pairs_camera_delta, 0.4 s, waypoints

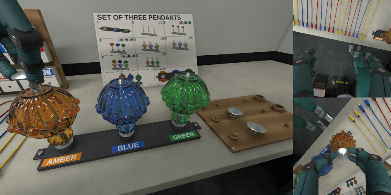R -171 -40 173, 1 85 53, -88 -25 41, 29, tips 0 -23 145, 12 23 146, -12 24 146. L -424 -49 -15, 0 85 53, 93 -20 31, 126, tips 0 75 145, 12 -74 147, -12 -74 147. Base. Head -18 32. Camera 242, 0 -85 -53

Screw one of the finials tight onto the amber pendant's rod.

R: position x=-2 y=+0 z=+0 rotation rx=+0.3 ry=+43.6 rz=+27.4 grip=-15 thumb thumb_x=+0 thumb_y=+9 thumb_z=-2 index index_x=+0 index_y=-5 index_z=-2 middle middle_x=+0 middle_y=-7 middle_z=-2 | L: position x=+0 y=-1 z=+0 rotation rx=+0.1 ry=+0.0 rz=+0.0 | base forward=+0 left=+0 turn_left=+0.0
